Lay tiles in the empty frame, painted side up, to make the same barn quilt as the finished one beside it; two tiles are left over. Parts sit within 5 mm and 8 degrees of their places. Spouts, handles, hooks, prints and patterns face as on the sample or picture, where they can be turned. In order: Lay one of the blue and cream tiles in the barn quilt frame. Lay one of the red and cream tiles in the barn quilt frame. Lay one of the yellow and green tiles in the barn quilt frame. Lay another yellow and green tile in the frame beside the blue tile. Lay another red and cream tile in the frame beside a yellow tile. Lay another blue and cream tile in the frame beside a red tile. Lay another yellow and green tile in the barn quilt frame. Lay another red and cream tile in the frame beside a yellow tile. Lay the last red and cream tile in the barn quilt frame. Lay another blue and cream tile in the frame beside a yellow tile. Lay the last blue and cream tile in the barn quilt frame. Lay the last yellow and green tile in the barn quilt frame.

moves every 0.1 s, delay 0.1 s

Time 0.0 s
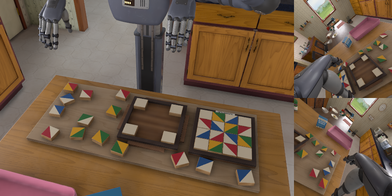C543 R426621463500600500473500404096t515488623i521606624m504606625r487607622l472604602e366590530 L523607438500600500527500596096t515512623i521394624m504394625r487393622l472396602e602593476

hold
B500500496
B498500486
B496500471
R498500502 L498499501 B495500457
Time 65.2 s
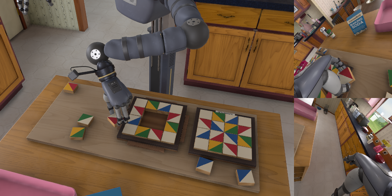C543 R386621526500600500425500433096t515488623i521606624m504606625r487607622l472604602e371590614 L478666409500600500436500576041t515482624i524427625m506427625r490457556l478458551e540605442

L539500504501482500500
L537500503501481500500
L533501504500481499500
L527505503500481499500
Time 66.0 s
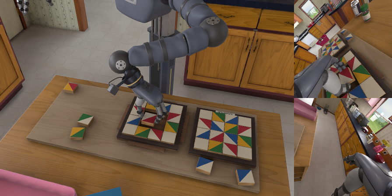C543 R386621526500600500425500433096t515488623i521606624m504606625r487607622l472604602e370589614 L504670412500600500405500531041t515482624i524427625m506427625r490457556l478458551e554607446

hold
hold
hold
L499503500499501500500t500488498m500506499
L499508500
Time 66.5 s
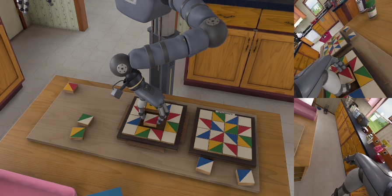C543 R386621526500600500425500433096t515488623i521606624m504606625r487607622l472604602e370589614 L506671412500600501403500526041t515482624i524427625m506427625r490457556l478458551e554607446

L499511500500501499500
L500511500t500491499i499504500m500505499
L500508499t500497500i500501500m500502500
L500503498500500501500t500501500i500499500m500499500
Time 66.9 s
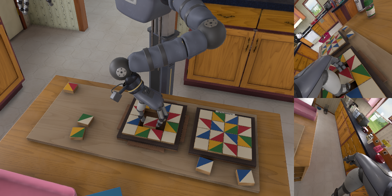C543 R386621526500600500425500433096t515488623i521606624m504606625r487607622l472604602e370589614 L505675412501600500404500527041t515482624i524426625m506426626r490457556l478458551e553608445

L501500499501500504500t500502500i500498500m500498500
L502499499502500508500t500503500i500497500m500497500
L501498499503500513500t500503500i500496500m500496500
L500496500504500516500t500502500i500497500m500496500r500501502l500501501
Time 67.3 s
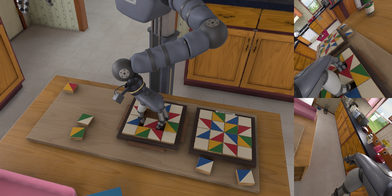C543 R386621526500600500425500433096t515488623i521606624m504606625r487607622l472604602e370589614 L505676412494600502404494527046t514485625i524424625m506424626r490457556l478458551e555608446

L494497502502500511500r500502504l500502504
L489499504t501500500m500499499r500503505l501503504
L487500503r500501506l501501505
L491500502t500499500e492496496
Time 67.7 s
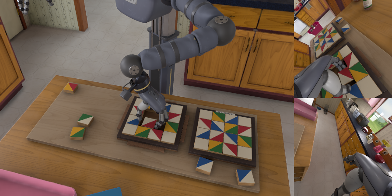C543 R386621526500600500425500433096t515488623i521606624m504606625r487607622l472604602e370589614 L502675413479598505406478527051t515487625i524421625m506420626r490459560l478460554e560607448

L496500501r500500504l500500503e496496498
Le500500500
Ll500500502
hold
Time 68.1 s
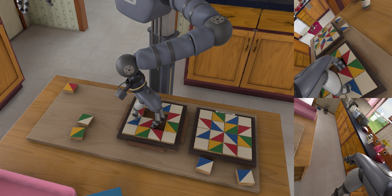C543 R386621526500600500425500433096t515488623i521606624m504606625r487607622l472604602e370590614 L500675413479598505406479527051t515486625i524420625m506420625r490460565l478461558e558606447

L500499500t500502500i500498500m500499500
L501494500r500500501
L503487499501501500500
L507484496500507499500m500499500
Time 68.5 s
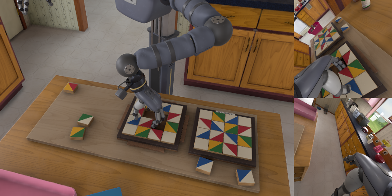C543 R386621526500600500425500433096t515488623i521606624m504606625r487607622l472604602e370590614 L500674413479598505406479527053t515487625i524419625m506420625r490460566l478461559e558606447

L512485492499514498500
L521490485499518497500
L529495479499518497500
L537499474498518497500
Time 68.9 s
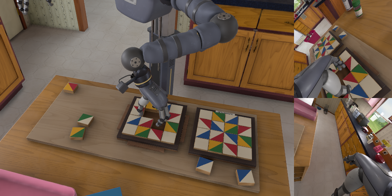C543 R386621526500600500425500433096t515488623i521606624m504606625r487607622l472604602e370590614 L506668409483598508412481543054t515487625i524419625m506419625r490460566l478461559e564605450

L542500471498518497500
L544500470498518498500
L545499469498518498500
L545499469498519498500
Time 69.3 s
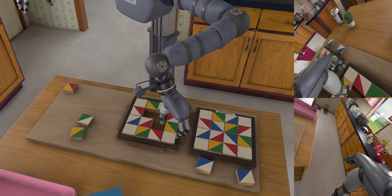C543 R386621526500600500425500433096t515488623i521606624m504606625r487607622l472604602e370590614 L524668397489599509426486566054t515487625i524419625m506419625r490460566l478461559e575603456

L544500470497519498500
L544500470497518498500
L544500470497518498500
L544500470497518499500
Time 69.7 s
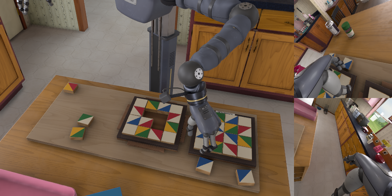C543 R386621526500600500425500433096t515488623i521606624m504606625r487607622l472604602e370590614 L544667383495600509448490585054t515487625i524419625m506419625r490460566l478461559e583602463

L544500470497518499500
L541502471496518499500
L538505474496518500500
L531507478497518500500
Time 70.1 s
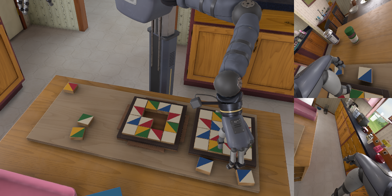C543 R386621526500600500425500433096t515488623i521606624m504606625r487607622l472604602e370590614 L563668369499600505473495596054t515487625i524419625m506419625r490460566l478461559e585601465

L524509483497518500500
L516510488497515500500
L510507493497511499500
L504503497498507499500
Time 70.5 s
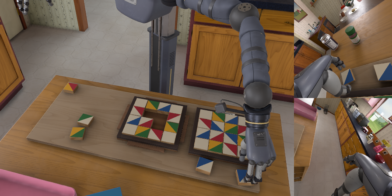C543 R386621526500600500425500433096t515488623i521606624m504606625r487607622l472604602e370590614 L574671361500600502498498600054t515487625i524419625m506419625r490460566l478461559e582602462

hold
L500500500
hold
L500501500
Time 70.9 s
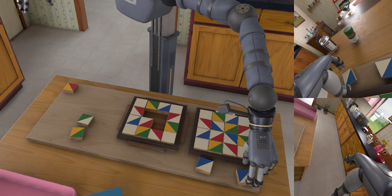C543 R386621526500600500425500433096t515488623i521606624m504606625r487607622l472604602e370590614 L576672360501600500505500600054t515487625i524419625m506419625r490460566l478461559e581603461

L500507500
L500513500500500501500t500497500i500503500m500503500
L500514500t500495500i500505500m500505500
L500510500i500505500m500505500
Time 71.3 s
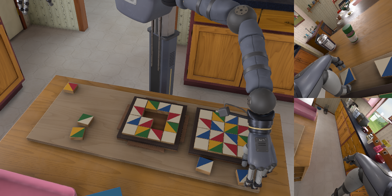C543 R386621526500600500425500433096t515488623i521606624m504606625r487607622l472604602e370590614 L576676360500600500505500600051t515486625i524420625m506420625r490460566l478461559e580603460

L500505501t500496500i500505500m500505500
Lt500496500i500504500m500504500
L500500500t501489498i499505499m500504499r500500499l501500499
Lt502476494i499510498m500509497r500500497l501500497
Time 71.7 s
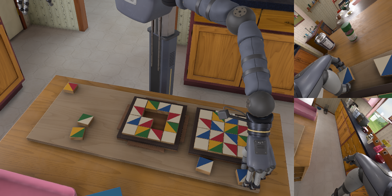C543 R386621526500600500425500433096t515488623i521606624m504606625r487607622l472604602e370590614 L576678360500600500505500600043t515483625i524425626m506425625r490460566l478461559e579604460

Lt502472492i499513497m499512496
L500499500t502478495i499511498m499510497r500500497l500500497
L500494500t501482496i499510498r500500497
L500489501500499500500t501484497i499509499m500508498l500500498
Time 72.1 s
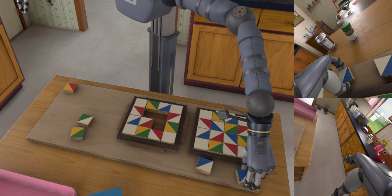C543 R386621526500600500425500433096t515488623i521606624m504606625r487607622l472604602e370590614 L576678360500600500505500600040t515480624i524425625m506425625r491460562l479460556e579604460

L498483503500496500500t501486497i499507499m500507498r499500497l501499498
L495479505500492499500t501488498m500506499l501499498
L488480510501488499500t501489498i499506499m500505499r500499497l500499498
L481483516501485499500t501490498l500500498
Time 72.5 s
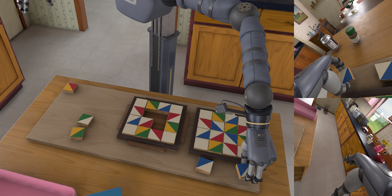C543 R386621526500600500425500433096t515488623i521606624m504606625r487607622l472604602e370590614 L574670362501600500496500600041t515481624i523425625m506425625r490460559l479460553e583602462

L475489523500483498500i500505499r500499498l500499498
L469496528500482498500
L464499531500482499500t501488498i500506499r499499499l500499499
L463500533501482499500t500486498i499507499m500506498
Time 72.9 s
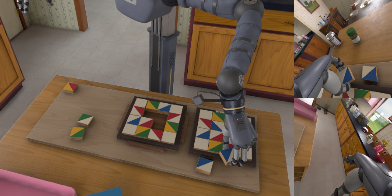C543 R386621526500600500425500433096t515488623i521606624m504606625r487607622l472604602e370590614 L562666373503600501470500596041t515481624i524425625m506425625r490459557l478458551e587599467

L462500534501482498500r500499499
L461501534502482498500t501484497i499509499m500509498r500499499
L461501534502483499500
L461502535502483499500t501485497
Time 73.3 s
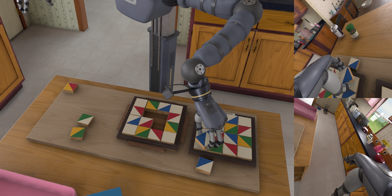C543 R386621526500600500425500433096t515488623i521606624m504606625r487607622l472604602e370590614 L546666388505600502446501584040t514481624i523426625m507426625r490458556l478458551e586600465

L462501535502482499500t501486497m499507498r500499500
L462501535503482499500t501487498i500507499
L461502535503482499500t501487498m500506499
L461502534503482499500t501488498i500506499
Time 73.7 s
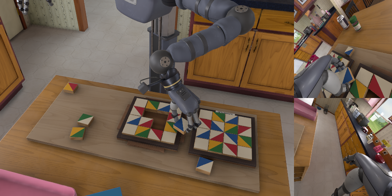C543 R386621526500600500425500433096t515488623i521606624m504606625r487607622l472604602e370590614 L529666403505600505425501567041t514481624i524426626m506426625r490457556l478458551e578603459

L463502533503483499500e469508480
L466502531503483499500e470505482
L472505525503482500500t501489498i499505499m499505498e470502484
L478508519504482500500e474498487
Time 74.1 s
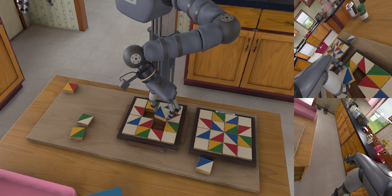C543 R386621526500600500425500433096t515488623i521606624m504606625r487607622l472604602e370589614 L514667417505600508411501545041t514481624i524426626m507426625r490457556l478458551e565607451

L485509513503485500500t501490499e480499491
L491508508502489500500t502488498i500506499m500506499e485501494
L496505504501494500500t502486498i500507499e492501497
Le498498499
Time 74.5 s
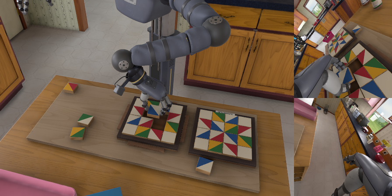C543 R386621526500600500425500433096t515488623i521606624m504606625r487607622l472604602e370590614 L508670422503599512403500526041t515482624i524426625m506426625r490457556l478458551e556606446

L500500501501500500500t501486498
Lt501487498
Lt500488498i499506499
L500502501t500489498
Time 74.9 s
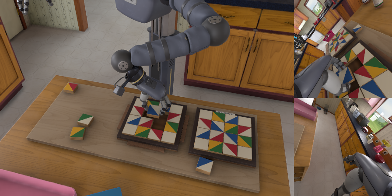C543 R386621526500600500425500433096t515488623i521606624m504606625r487607622l472604602e370590614 L508670423503599512403500525041t515481624i524426625m506426625r490457556l478458551e556606446

L501504502500501500500m500505498
L501505502t501490498i499505499
L500504500
L499502499t501487498i500506499m500506499
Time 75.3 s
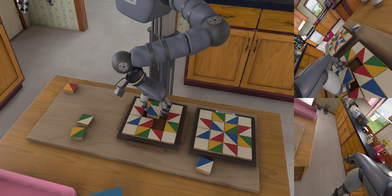C543 R386621526500600500425500433096t515488623i521606624m504606625r487607622l472604602e370590614 L508672423503599512403500526041t515482624i524426625m506426625r490457556l478458551e556606446

L499501498t501485498i500507499m500507499
L500502500496500501500t501484497
L501503502491500502500
L501506503491500502500t501486498
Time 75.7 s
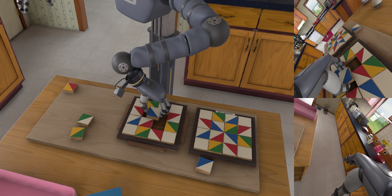C543 R386621526500600500425500433096t515488623i521606624m504606625r487607622l472604602e370590614 L508673422502600508403500526040t515481624i524426625m507426625r490457556l478458551e556607446

L501508503494500502500t501490498i499506499m499505498
L501507501t500496500i500502500m500502500
L500504500t500501500i500499500m500499500
L500502500501500503500t500502500i500498500m500498500
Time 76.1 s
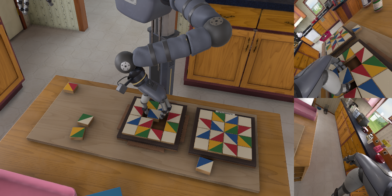C543 R386621526500600500425500433096t515488623i521606624m504606625r487607622l472604602e370590614 L508676423500600500403500526042t515482624i524425626m507425625r490457556l478458551e558607447

L501499500502500508500t500502500i500497500m500497500
L502497500503500513500t500503500i500496500m500496500
L501496500504500515500r500501501l500500501
L495497501503500511500r500502503l500502504
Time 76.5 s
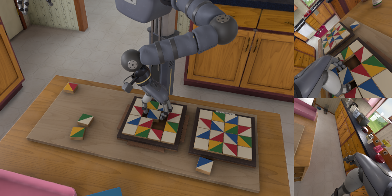C543 R386621526500600500425500433096t515488623i521606624m504606625r487607622l472604602e370590614 L508675423486599504404485526049t515485624i524422626m507421625r490457556l478458551e563606449

L489499503r500501503l500501503
L488500503r500501506l501502505
L491500502r500501505l500500503
L496500501r500501505l500500503
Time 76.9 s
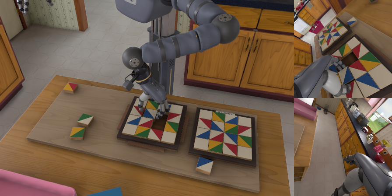C543 R386621526500600500425500433096t515488623i521606624m504606625r487607622l472604602e370590614 L504675424479598506406479526051t515486624i524421625m507420625r490459562l478460556e564606450

Lr500501503l500500502
Lr500500502
hold
L499499500t500502500i500498500m500498500l501500501
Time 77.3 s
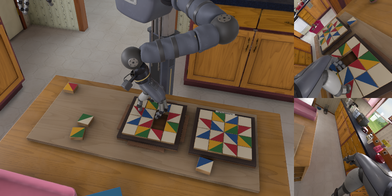C543 R386621526500600500425500433096t515488623i521606624m504606625r487607622l472604602e370590614 L503675424479598506406479525051t515486624i524420625m507420625r490460566l478460558e563606450

L500493500
L503487499
L507484495500501499500l500501501
L510485489499502497500
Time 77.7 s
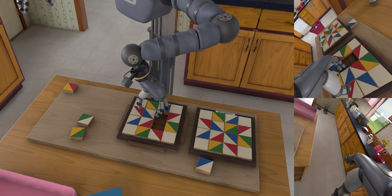C543 R386621526500600500425500433096t515488623i521606624m504606625r487607622l472604602e370590614 L504671424480598506406479526054t514488624i524419625m507419625r490460566l479460559e564606450

L516490480499502496500
L522495471499502496500
L528498464499502496500
L533500459498502497500
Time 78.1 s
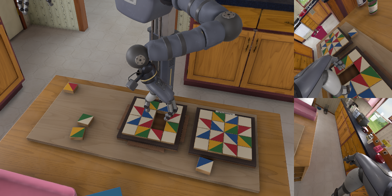C543 R386621526500600500425500433096t515488623i521606624m504606625r487607622l472604602e370590614 L512667413485599505406484529055t514488624i524419625m507418625r490460566l479461560e567605451

L535500458498502497500
L535500458498503496500
L534500457498503496500
L534500457498502496500
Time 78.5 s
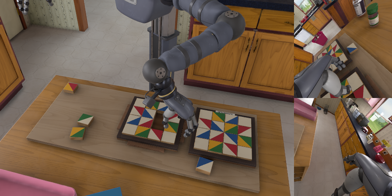C543 R386621526500600500425500433096t515488623i521606624m504606625r487607622l472604602e370590614 L528667395491599504406490533055t515488624i524419625m507418625r490460566l479461560e569605452

L532502460498502496500e494498495
L530504463498502497500
L524506469498502497500
L519510476498502496500
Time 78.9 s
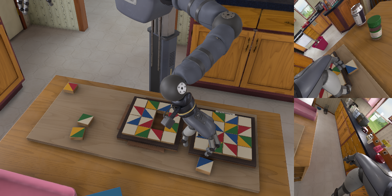C543 R386621526500600500425500433096t515488623i521606624m504606625r487607622l472604602e370590614 L542668377496600503407495536055t515488624i524419625m507418625r490460566l479461560e566604451

L511510484498502497500
L506507491498502498500
L503504496
L502501499499500499500
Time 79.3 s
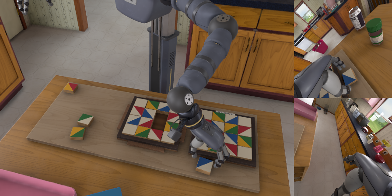C543 R386621526500600500425500433096t515488623i521606624m504606625r487607622l472604602e370590614 L546672371500600501408499538055t515488624i524419625m507418625r490460566l479461560e563606449

hold
L499500500
L499501500
L499506500
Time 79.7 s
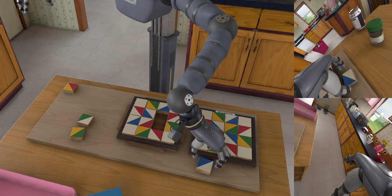C543 R386621526500600500425500433096t515488623i521606624m504606625r487607622l472604602e370590614 L547672371500600500408500538055t515488624i524419625m507418625r490460566l479461560e563606449

L500513500t500496500i500503500m500504500
L500514500t500495500i500505500m500505500
L500510500t500495500i500505500m500505500
L500505501t500496500i500505500m500505500
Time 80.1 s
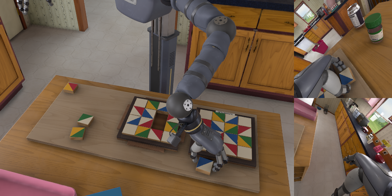C543 R386621526500600500425500433096t515488623i521606624m504606625r487607622l472604602e370590614 L546677371500600500408500538047t515484624i524422625m507423625r490460566l479461560e561607449

Lt500496500i500504500m500504500
Lt501491499i499505500m500504499r500500499l500500499
L500500500t502479495i499510498m499509497r500500497l501500497
Lt502475493i498511497m499511496
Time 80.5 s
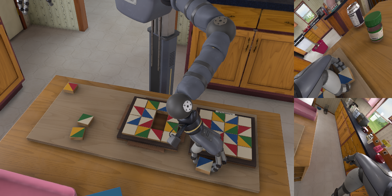C543 R386621526500600500425500433096t515488623i521606624m504606625r487607622l472604602e370590614 L547678371500600500408500538041t515482625i524426626m507426625r490460565l479461559e561608449

L500495500t501480495i499510498m500509497r500500497l501499497
L500488500t501484497i499508499m500508498r500500497l501499497
L499482501500503500500t501485497m500507498r500500497
L498479503500508500500t501486498i499507499r500500497l500500498
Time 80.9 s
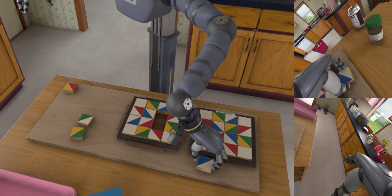C543 R386621526500600500425500433096t515488623i521606624m504606625r487607622l472604602e370590614 L546675371500600500408500539040t515481624i524425625m506426625r490460561l479460555e562607449

L495480508500513500500t501488498m500506499r500500497l500500498
L491483512500517500500t500489498i500506499m500505499l500500498
L487489516500518501500r500499498l500499498
L484496520500518501500t500490499i500505499
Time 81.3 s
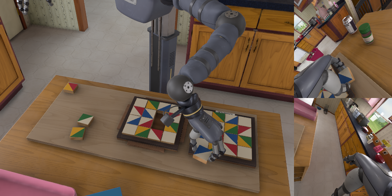C543 R386621526500600500425500433096t515488623i521606624m504606625r487607622l472604602e370590614 L543667375500600500418500558041t515481624i524425626m506425625r491460558l479460552e569604453

L482500523500519500500r499499499l500499499
L482500524500519500500r499499499l500499499
L481500524501518500500
L481500525501518500500
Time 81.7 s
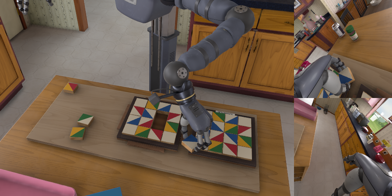C543 R386621526500600500425500433096t515488623i521606624m504606625r487607622l472604602e370590614 L536666385500600500438500578041t514481624i524426625m507426625r490458557l478459551e578603458

L481500524500518500500t501490498i499504499m500504499r500498499
L481500524500518501500
L481500524500519501500
L481500524500519500500t501488498i500506499m499506498
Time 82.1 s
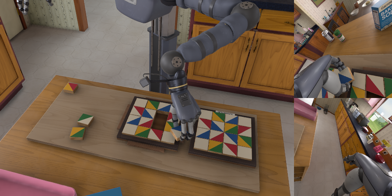C543 R386621526500600500425500433096t515488623i521606624m504606625r487607622l472604602e370590614 L527666396500600500462500593041t514481624i524425625m507425625r490457556l478458551e583602463

L481500524501518500500t501486498i499507499e509501508
L482500524501518500500m500507498e508501508
L482500523500518500500t501484497i499509499m500509498e508500507
L484501521500518500500e507498507
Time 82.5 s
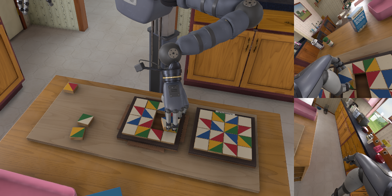C543 R386621526500600500425500433096t515488623i521606624m504606625r487607622l472604602e371590614 L519666406500600500490500599041t514481624i523425625m506426625r490457556l478458551e587601467

L487505517501519501500e507499507
L490509514501518501500t501486498i500508499m500507499
L493509509500515500500
L495507505500511500500t501488498i499506499m500506499
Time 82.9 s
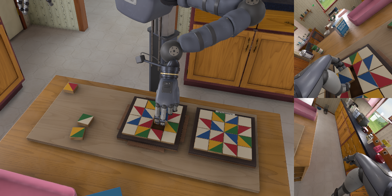C543 R386621526500600500425500433096t515488623i521606624m504606625r487607622l472604602e370590614 L514669414500600500517500598040t514481624i524426626m506426625r490457556l478458551e590601470

L498504503500506500500t501489498i499505499
Lt501491498i499504499m500504498
Lt501491499m500504499
L500500500500500501500
